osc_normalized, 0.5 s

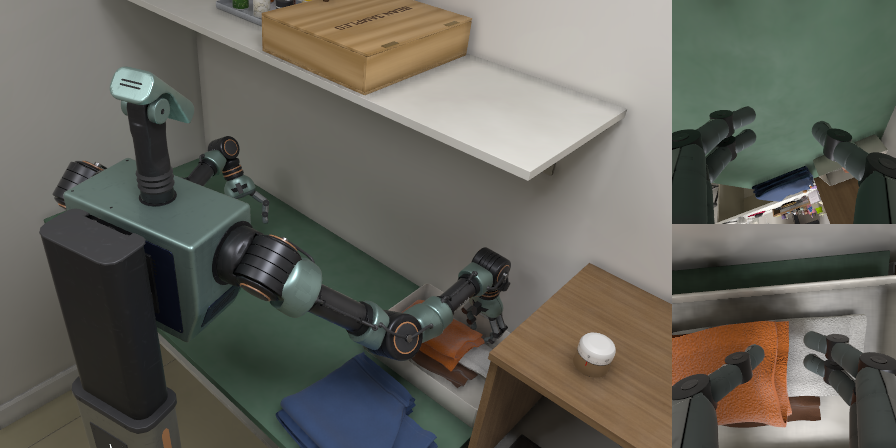R 569 -542 83, 15 -4 -99, -28 -96 -1, 35, tips 0 -27 145, 12 26 146, -12 25 146. L 584 186 122, -11 -50 -86, 73 -62 27, 51, tips 0 34 145, 12 -33 147, -12 -34 147. Base. Camera -666 -780 1243, 71 39 -58, 51 -86 4

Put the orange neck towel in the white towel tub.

[0.076, -0.051, -0.005, -0.184, 0.005, 0.002, 0.45, 0.000, 0.000, 0.000, 0.000, 0.000, 0.000, 0.000, 0.000, 0.000, 0.000, 0.000, 0.000, 0.000, 0.000, 0.000, 0.19, 0.000, 0.000, 0.000, 0.000, 0.000, 0.000, 0.000, 0.000, 0.000, 0.000, 0.000, 0.000]
